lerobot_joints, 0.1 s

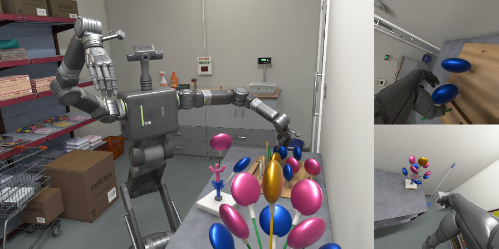R joints 126 40 -75 62 -98 102 -160, 518 -320 1409, -1 0 -100, 100 0 -1, 96, tips 15 -12 123, 21 106 124, 4 106 125, -13 107 122, -28 104 102. L joints 83 78 -104 72 61 -94 97, 297 683 916, -33 -9 -94, 27 -96 0, 53, tips 15 -13 124, 24 -81 125, 6 -81 125, -10 -40 66, -21 -39 60. Torso joints 347. Base. Camera 1467 -534 1547, -85 44 -28, 47 88 -6
{"right_j1.pos": 126.3, "right_j2.pos": 40.4, "right_j3.pos": -74.8, "right_j4.pos": 61.5, "right_j5.pos": -97.6, "right_j6.pos": 102.3, "right_j7.pos": -159.7, "right_grip.pos": 100, "right_thumb_x.pos": 14.9, "right_thumb_y.pos": -12.0, "right_thumb_z.pos": 123.1, "right_index_x.pos": 21.1, "right_index_y.pos": 105.6, "right_index_z.pos": 124.2, "right_middle_x.pos": 3.9, "right_middle_y.pos": 106.3, "right_middle_z.pos": 125.3, "right_ring_x.pos": -12.6, "right_ring_y.pos": 106.7, "right_ring_z.pos": 121.6, "right_little_x.pos": -28.2, "right_little_y.pos": 104.3, "right_little_z.pos": 102.2, "left_j1.pos": 82.7, "left_j2.pos": 78.3, "left_j3.pos": -103.7, "left_j4.pos": 71.9, "left_j5.pos": 61.4, "left_j6.pos": -94.1, "left_j7.pos": 96.7, "left_grip.pos": 55, "left_thumb_x.pos": 15.4, "left_thumb_y.pos": -12.9, "left_thumb_z.pos": 124.1, "left_index_x.pos": 23.8, "left_index_y.pos": -80.6, "left_index_z.pos": 125.2, "left_middle_x.pos": 6.2, "left_middle_y.pos": -81.4, "left_middle_z.pos": 125.5, "left_ring_x.pos": -9.9, "left_ring_y.pos": -39.8, "left_ring_z.pos": 65.7, "left_little_x.pos": -21.4, "left_little_y.pos": -38.7, "left_little_z.pos": 59.5, "t1.pos": 346.5, "forward.pos": 0.0, "left.pos": 0.0, "turn_left.pos": 0.0}

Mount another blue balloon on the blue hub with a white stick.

{"right_j1.pos": 126.3, "right_j2.pos": 40.4, "right_j3.pos": -74.8, "right_j4.pos": 61.5, "right_j5.pos": -97.6, "right_j6.pos": 102.3, "right_j7.pos": -159.7, "right_grip.pos": 100, "right_thumb_x.pos": 14.9, "right_thumb_y.pos": -12.0, "right_thumb_z.pos": 123.1, "right_index_x.pos": 21.1, "right_index_y.pos": 105.6, "right_index_z.pos": 124.2, "right_middle_x.pos": 3.9, "right_middle_y.pos": 106.3, "right_middle_z.pos": 125.3, "right_ring_x.pos": -12.6, "right_ring_y.pos": 106.7, "right_ring_z.pos": 121.6, "right_little_x.pos": -28.2, "right_little_y.pos": 104.3, "right_little_z.pos": 102.2, "left_j1.pos": 80.8, "left_j2.pos": 77.9, "left_j3.pos": -104.0, "left_j4.pos": 71.5, "left_j5.pos": 62.0, "left_j6.pos": -92.1, "left_j7.pos": 97.9, "left_grip.pos": 50, "left_thumb_x.pos": 15.4, "left_thumb_y.pos": -13.9, "left_thumb_z.pos": 124.1, "left_index_x.pos": 23.8, "left_index_y.pos": -79.6, "left_index_z.pos": 125.2, "left_middle_x.pos": 6.2, "left_middle_y.pos": -80.4, "left_middle_z.pos": 125.5, "left_ring_x.pos": -9.9, "left_ring_y.pos": -40.8, "left_ring_z.pos": 65.7, "left_little_x.pos": -20.4, "left_little_y.pos": -38.7, "left_little_z.pos": 59.5, "t1.pos": 346.5, "forward.pos": 0.1, "left.pos": 0.1, "turn_left.pos": 0.0}
